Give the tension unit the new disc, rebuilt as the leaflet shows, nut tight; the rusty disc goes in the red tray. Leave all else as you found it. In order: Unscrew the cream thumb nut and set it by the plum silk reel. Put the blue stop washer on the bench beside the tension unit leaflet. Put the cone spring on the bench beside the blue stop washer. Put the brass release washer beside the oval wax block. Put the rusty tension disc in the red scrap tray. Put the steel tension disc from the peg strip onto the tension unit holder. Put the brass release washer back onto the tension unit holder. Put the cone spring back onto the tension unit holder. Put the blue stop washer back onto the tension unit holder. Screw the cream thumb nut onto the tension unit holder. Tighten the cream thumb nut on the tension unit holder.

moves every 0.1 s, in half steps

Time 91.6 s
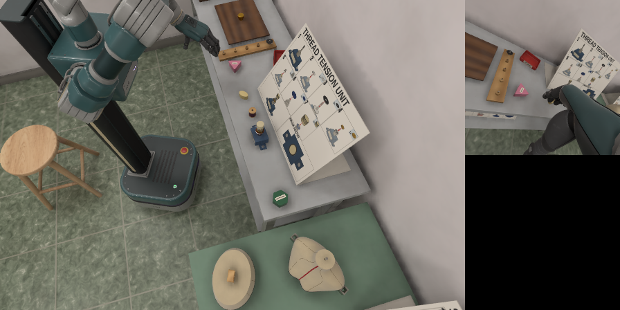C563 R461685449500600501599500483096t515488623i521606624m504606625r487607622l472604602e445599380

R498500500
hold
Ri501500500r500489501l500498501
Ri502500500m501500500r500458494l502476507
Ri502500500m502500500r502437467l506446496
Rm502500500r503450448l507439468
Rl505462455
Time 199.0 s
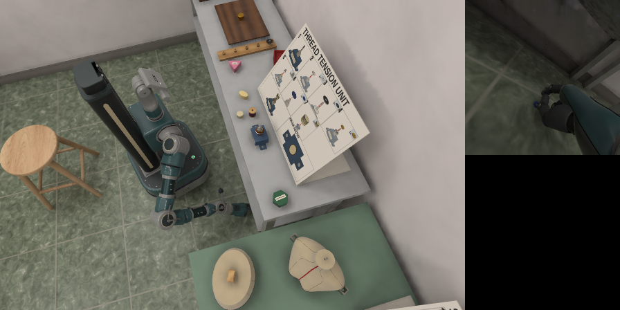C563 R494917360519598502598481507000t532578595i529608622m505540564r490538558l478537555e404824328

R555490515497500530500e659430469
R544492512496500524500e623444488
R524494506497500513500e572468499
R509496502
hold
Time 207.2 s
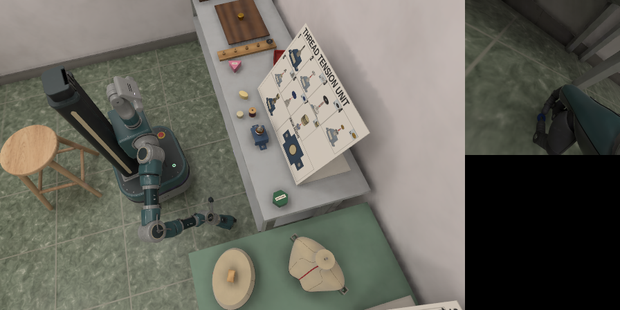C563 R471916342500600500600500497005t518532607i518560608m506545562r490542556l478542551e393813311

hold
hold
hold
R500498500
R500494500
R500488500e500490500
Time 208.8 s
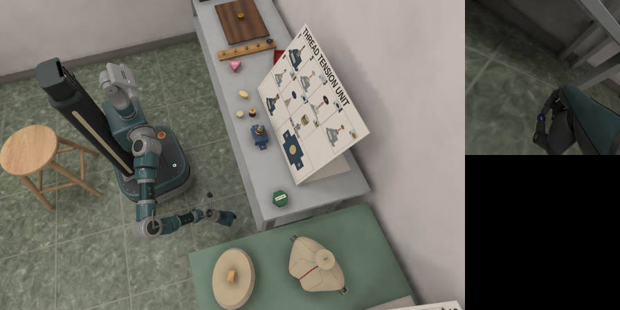C563 R471897343500600500600500497005t518532607i518560608m506545562r490542556l478542551e393793311

R500462500e500464500
R500462500e500464502
R500458500e500460502
R500454500e502456501
R500454500e502456500
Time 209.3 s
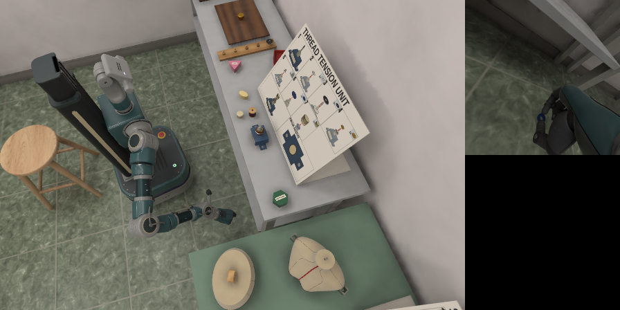C563 R471885343500600500600500497005t518532607i518560608m506545562r490542556l478542551e393782311

R500456500e502458500
R500460500e500460500
R500456500e500458500
R500456500e500458500
R498458500e502458500
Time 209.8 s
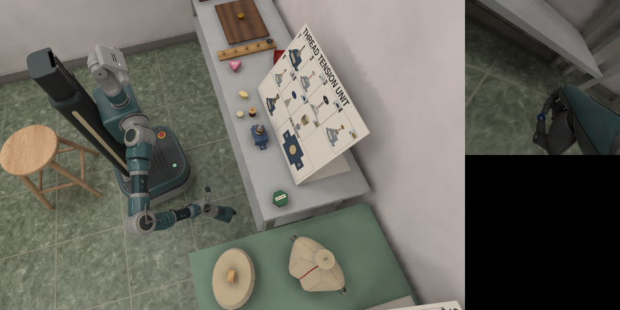C563 R472875343500600500600500497005t518532607i518560608m506545562r490542556l478542551e393770311

R499458502e502460500
R500462502e502464500
R500464500e500466502
R500460500e500460502
R500456500e500458502
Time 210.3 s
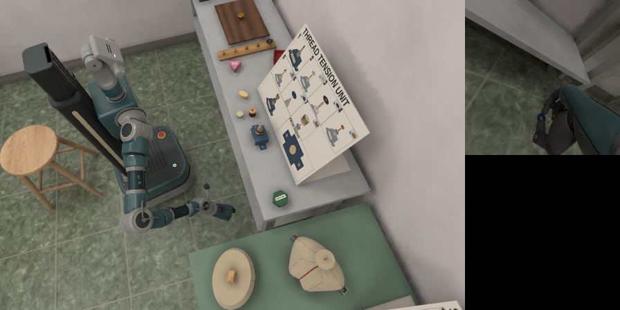C563 R471863343500600500600500497005t518532607i518560608m506545562r490542556l478542551e393760311

R500454500e502456500
R498460500e502460500
R500460500e502462500
R500460500e502462500
R500462500e502464500
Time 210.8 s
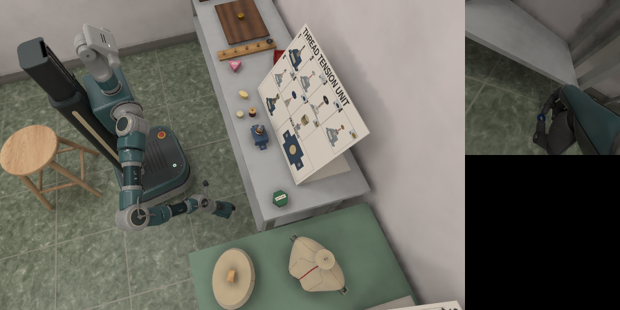C563 R472852343500600500600500497005t518532607i518560608m506545562r490542556l478542551e393749311

R499468502e502468501
R500462502e500464502
R500456500t499506497r500501499e500458502
R500452500e502454500
R498458500e502458500
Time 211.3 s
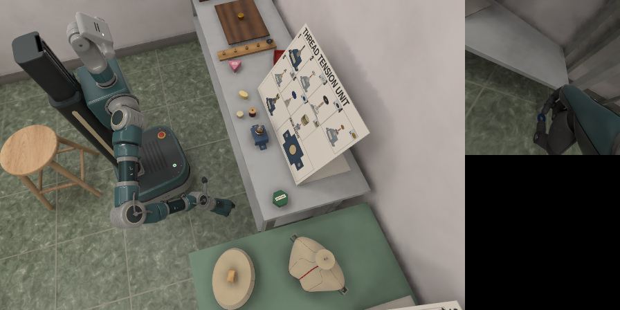C563 R471842343500600500600500497005t517532607i518560608m506545562r490543556l478542551e393739311

R500460500e502460500
R500460500e502462500
R500462502e502464500
R499464502e500466500
R499464502e500466502
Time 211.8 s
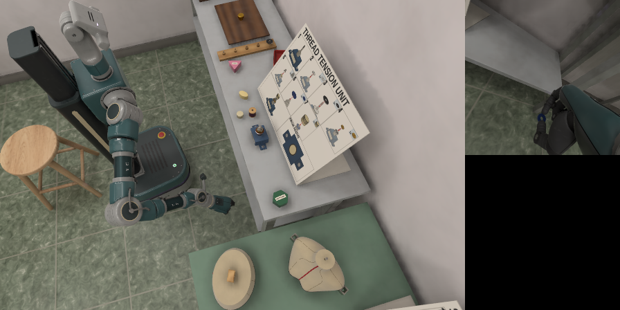C563 R471832343500600500600500497005t517532607i518560608m506545562r490543556l478542551e393729311

R500458500e502460501
R500456500e502456500
R500458500e502458500
R498460500e502462501
R500464500e502464501
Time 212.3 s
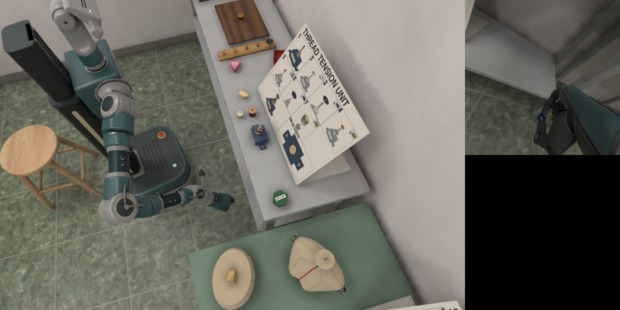C563 R472823343500600500600500497005t517532607i518560608m506545562r490543556l478542551e393719311

R500470500e503470503
R500478500e502478501
R499484502e500486502
Re502496501
hold
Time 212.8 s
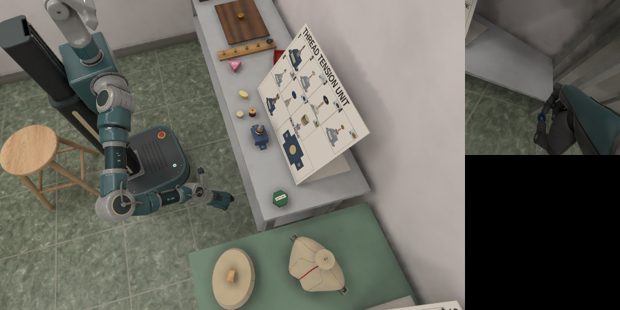C563 R471817343500600500600500497005t517532607i518560608m506545562r490543556l478542551e393713312

hold
hold
hold
R500494500
R500486500e502486500
R498474500e502474500
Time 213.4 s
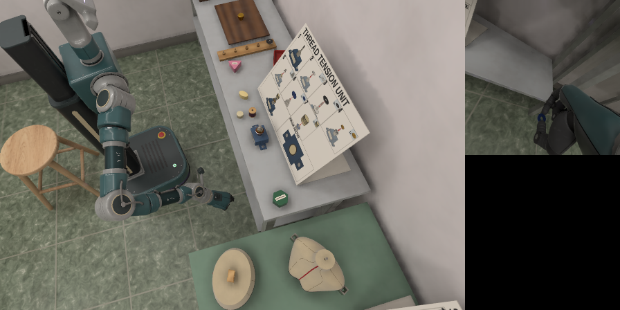C563 R472816343500600500600500497005t517532607i518560608m506545562r490543556l478542551e393712311

R499462502e502464500
R500452502e501454498
R500448500e501450498
R500454500e502454500
R498454500e502456500
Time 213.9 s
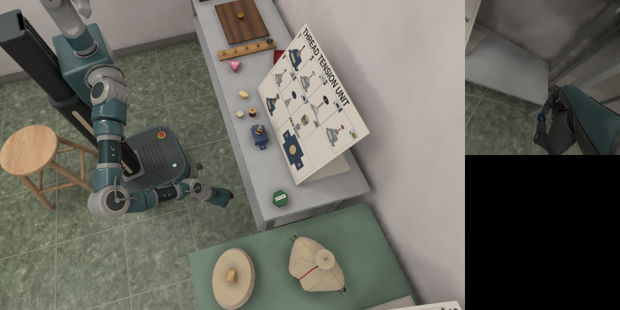C563 R471804343500600500600500497005t517532607i518560608m506545562r490543556l478542551e393701311

R500458502e502460500
R498462500e502462500
R500462502e502464501
R500458500e500460502
R500454500e502456500
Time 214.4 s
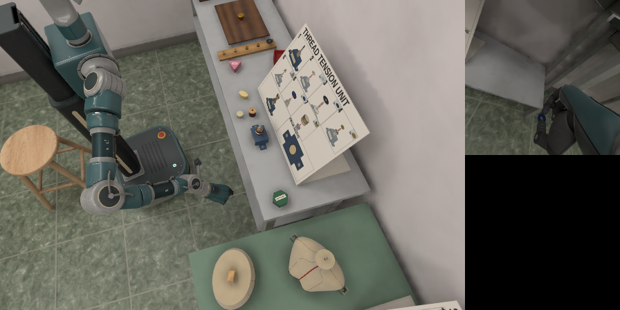C563 R472793343500600500600500497005t517532607i518560608m506545562r490543556l478542551e393690311

R498460500e502460500
R499462502e502462500
R499464502e502464501
R500458502e502460501
R500456500e502456501
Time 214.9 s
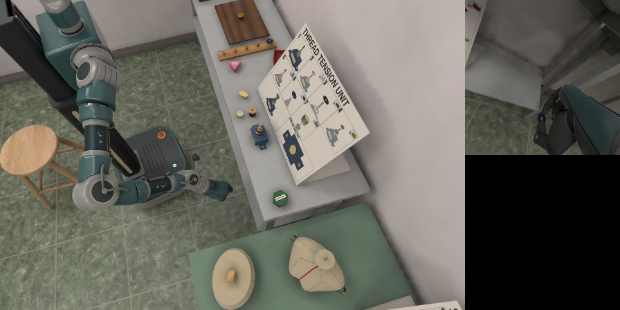C563 R471783343500600500600500497005t517532607i518560608m506545562r490543556l478542551e393680311

R500454500e502454500
R498458500e502460500
R499468502e502468501
R499480502e503480503
hold
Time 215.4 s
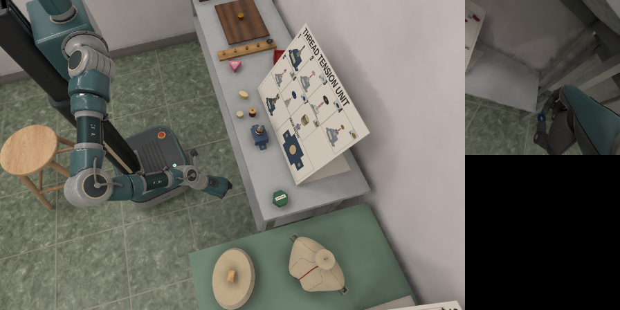C563 R471774343500600500600500497005t517532607i518560608m506545562r490543556l478542551e393671311

R500498500
hold
hold
hold
R498478507500498500500e493490498
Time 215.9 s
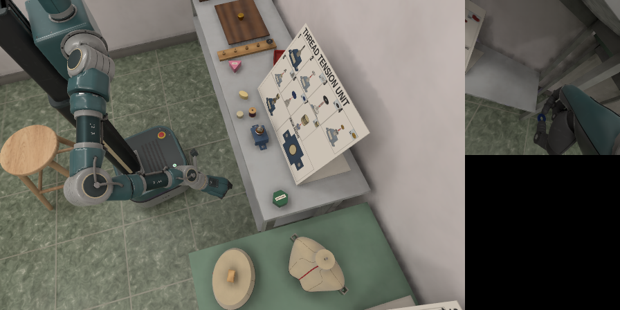C563 R472774343500600500600500497005t517532607i518560608m506545562r490543556l478542551e393671312

R495454514500494500500e482480494
R493432520500490500500e450492498
R492418525500490498500e425514506
R492408527500488498500e418522512
R492408527500488500500e435520514
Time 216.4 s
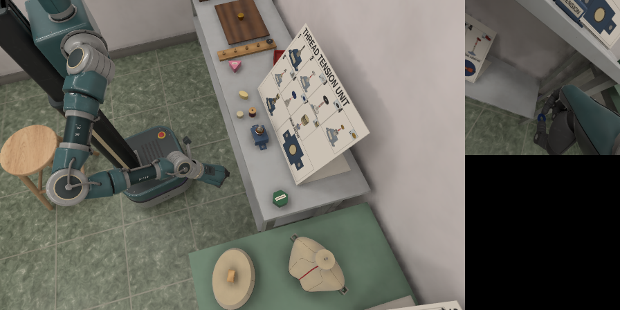C563 R470754348500600500600500506005t517532607i518560608m506545562r490543556l478542551e379671312

R494408526500488500500t501506498e453512511
R493410529498488500500e465508509
R493410529498488500500e470516511
R493410529500488500500e475530516
R492410527500488500500e484542520
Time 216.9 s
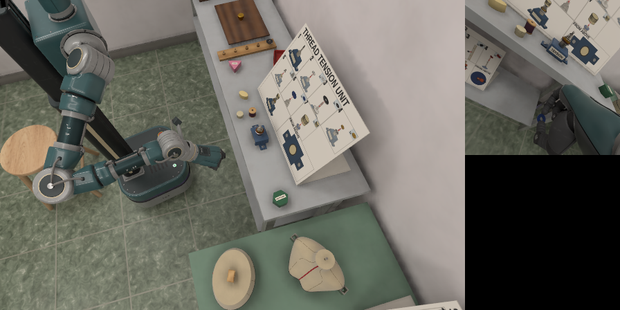C563 R468730355501600500599500516005t517532607i518559608m506545562r490543556l478542551e368676316

R492410527500486500500e497552523
R493410529500486502500e514558523
R493410529500488502500e532560523
R495410530500488500500e549552517
R498412533500486500500e562522499
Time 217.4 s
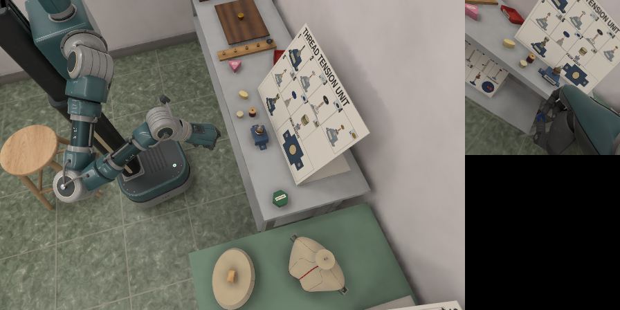C563 R466706362501600500596499528005t517532607i518559608m506545562r490543556l478542551e373691322

R508418541500486502500
R519424553500484502500
R532438564500484500500
R540452571500484500500
R547466575500484500500
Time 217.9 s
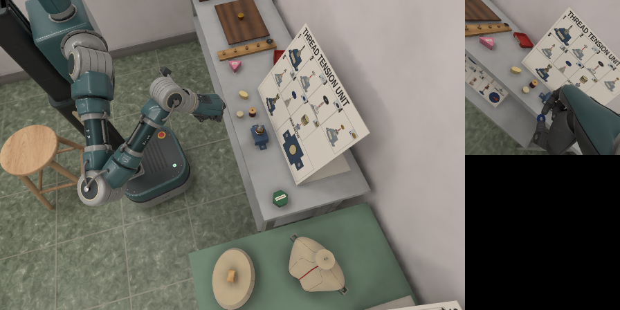C563 R473690377500600500591500541005t517532608i518559608m506545562r490543556l478542551e397682316

R552472576500484500500
R551474574500484500500t501507496
R548476571502486500500
R539482558502488500500
R527486543502492500500
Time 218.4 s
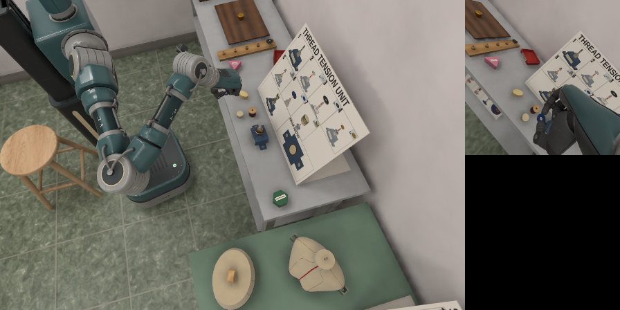C563 R485684393500600499586501552005t517532607i518559608m506545562r490543556l478542551e420661315

R513492521
hold
hold
hold
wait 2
R497500503
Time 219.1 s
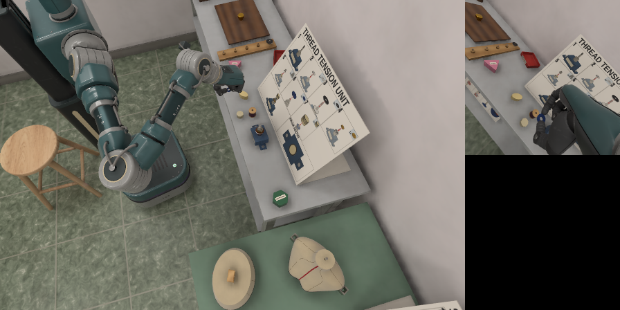C563 R487683396500600500585500553005t517532607i518559608m506545562r490543556l478542551e423657316

R499500504
hold
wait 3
R497498503
R497498503500498500500
R497498505
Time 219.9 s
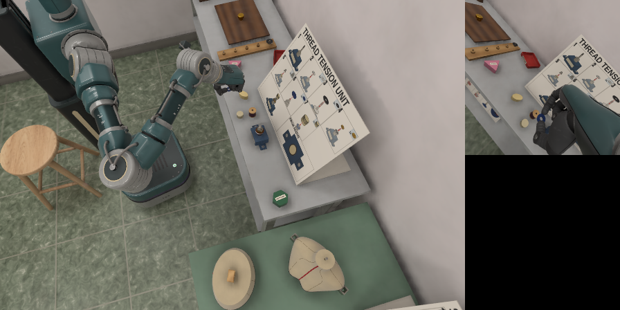C563 R487684396500600500585500553005t517532607i518559608m506545562r490543556l478542551e423657316

R498498507
R498498509500498498500
R498498511500496498500
R498498511500496500500e505502503
R497496513e507506502
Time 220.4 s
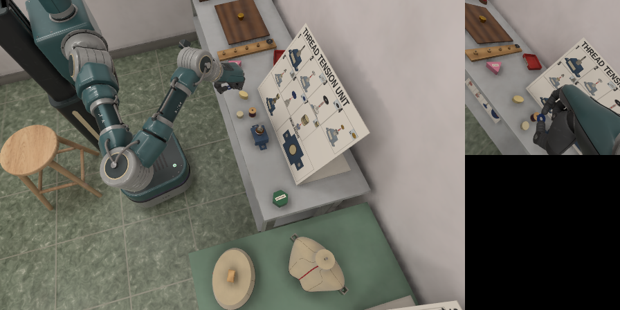C563 R487683398500600500583500555005t517532607i518559608m506545562r490543556l478542551e424655316

R497496513500496500500e507506504
R498498515e509502504
R499496515500496500500e509500504
R499494515500496500500e509500504
R499492515500494500500e509502504
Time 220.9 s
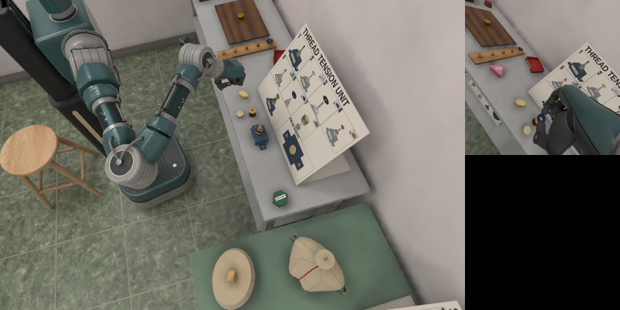C563 R487683401500600500582500558005t517532607i518559608m506545562r490543556l478542551e428654318

R499494515e509502504
R499494513500496500500e507502502
R498494511500496498500e505500503
R500494510500496500500e507504504
R502492510500496500500e510512506
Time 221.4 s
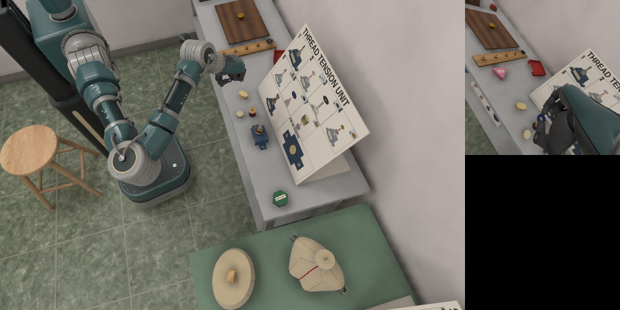C563 R487681404500600499579501561005t517532607i518559608m506545562r490543556l478542551e430652319

R502490508e504504501
R501490506500498500500e505494503
R499492506500498498500e498458499
R501494504e488436493
R500496498500500500500e490460492
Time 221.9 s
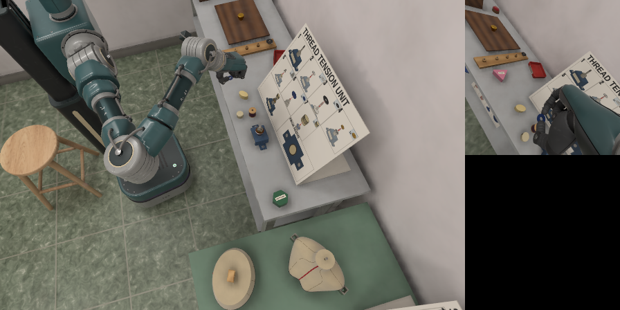C563 R488680405500600499578500563005t517532607i518559608m506545562r490543556l478542551e429645318

R503492497e495496497
R503492497502502500500e500500498
R502494493500502500500t501507496i501495498e497494497
R502492491500502500500e495490495
R502492489500502500500e493490496
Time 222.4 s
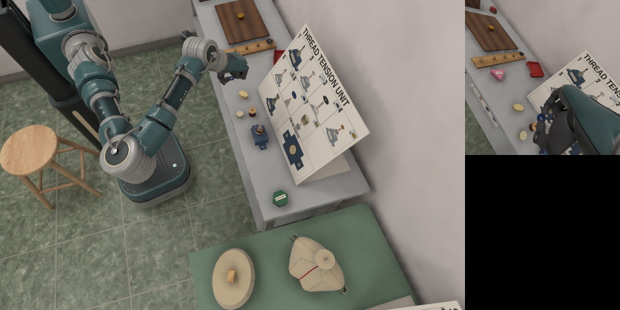C563 R489678403500600500579500561005t518532607i518560608m506545562r490543556l478542551e428645318

R503494489500504500500e492492494
R501494487500504500500e490494494
R501494487500504500500e490494494
R501496487500504498500e490496494
R501496487500504498500e490498494
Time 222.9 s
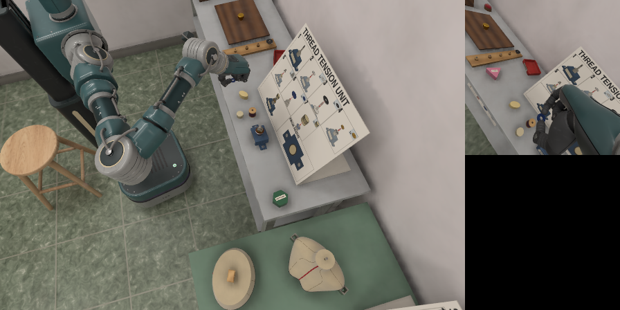C563 R490677399500600500581500559005t518532607i518560608m506545562r490543556l478542551e426644317

R499496488500504500500e490500494
R499498488500504500500e492502494
R499500488500504500500e490502494
R500498490500504500500e493502496
R500498490e494504493
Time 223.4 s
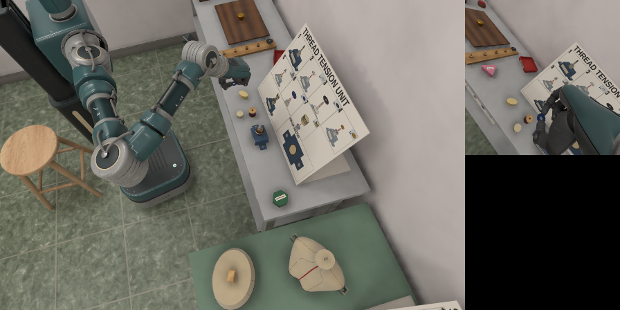C563 R491677396500600500583500556005t518532607i518560608m506545562r490543556l478542551e424645316

R498500492500502500500e493506496
R499500494500502498500e493504496
R497500495498502500500e495502497
R497498497500502500500e497502497
R497500497500502500500e495502497
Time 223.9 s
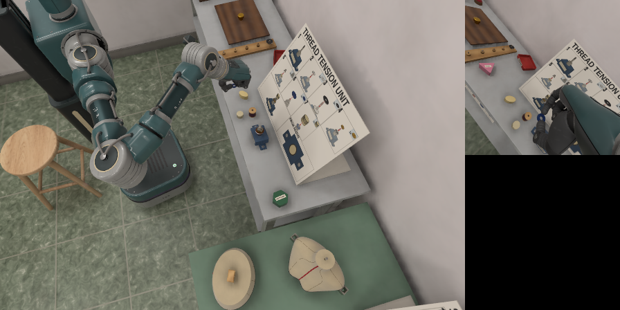C563 R491677394500600500584500554005t518532607i518560608m506545562r490543556l478542551e423646315

Re495502497
R498500499
hold
hold
R508508490
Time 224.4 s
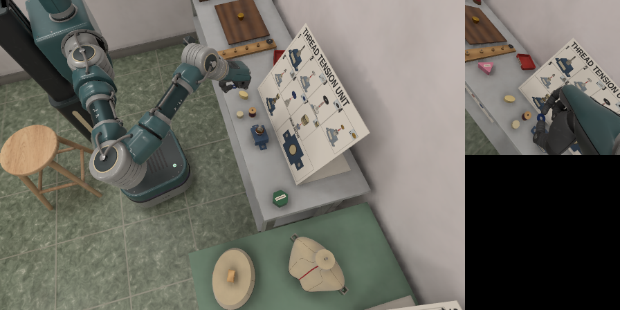C563 R491678393500600500584500554005t518532607i518560608m506545562r490543556l478542551e423646315

R521518476t499506497i501493497
R532528463500502500500
R540536455
R547540449
R549542449500500498500
